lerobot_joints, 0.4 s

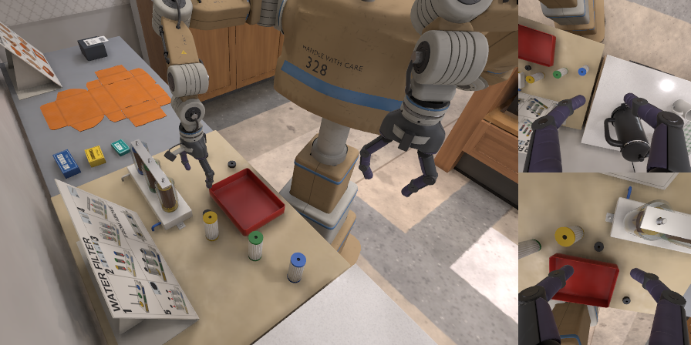R joints 99 26 -117 90 -67 7 -106, 422 -241 192, 1 0 -100, -16 -99 0, 80, tips 0 -52 146, 0 44 145. L joints 138 19 -120 86 -84 45 56, 406 238 462, 0 0 -100, -1 100 0, 54, tips 0 35 146, 0 -35 147. Torso joints 630. Base. Camera 871 255 888, -58 -37 -72, -56 82 4
{"right_j1.pos": 98.8, "right_j2.pos": 26.0, "right_j3.pos": -116.6, "right_j4.pos": 90.2, "right_j5.pos": -66.8, "right_j6.pos": 7.0, "right_j7.pos": -106.5, "right_grip.pos": 63, "right_thumb_x.pos": 0.0, "right_thumb_y.pos": -52.0, "right_thumb_z.pos": 145.9, "right_index_x.pos": 0.0, "right_index_y.pos": 44.2, "right_index_z.pos": 145.2, "left_j1.pos": 138.1, "left_j2.pos": 19.4, "left_j3.pos": -120.4, "left_j4.pos": 85.6, "left_j5.pos": -84.2, "left_j6.pos": 45.0, "left_j7.pos": 56.4, "left_grip.pos": 43, "left_thumb_x.pos": 0.0, "left_thumb_y.pos": 35.3, "left_thumb_z.pos": 145.6, "left_index_x.pos": 0.0, "left_index_y.pos": -34.9, "left_index_z.pos": 146.5, "t1.pos": 630.0, "forward.pos": 0.0, "left.pos": 0.0, "turn_left.pos": 0.0}

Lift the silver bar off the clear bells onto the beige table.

{"right_j1.pos": 98.5, "right_j2.pos": 30.8, "right_j3.pos": -114.8, "right_j4.pos": 89.0, "right_j5.pos": -69.2, "right_j6.pos": 7.3, "right_j7.pos": -94.8, "right_grip.pos": 42, "right_thumb_x.pos": 0.0, "right_thumb_y.pos": -39.4, "right_thumb_z.pos": 139.3, "right_index_x.pos": 0.0, "right_index_y.pos": 29.3, "right_index_z.pos": 130.6, "left_j1.pos": 138.1, "left_j2.pos": 19.5, "left_j3.pos": -120.4, "left_j4.pos": 85.7, "left_j5.pos": -84.2, "left_j6.pos": 45.0, "left_j7.pos": 56.4, "left_grip.pos": 43, "left_thumb_x.pos": 0.0, "left_thumb_y.pos": 35.5, "left_thumb_z.pos": 145.6, "left_index_x.pos": 0.0, "left_index_y.pos": -34.9, "left_index_z.pos": 146.6, "t1.pos": 630.0, "forward.pos": 0.0, "left.pos": 0.0, "turn_left.pos": 0.0}
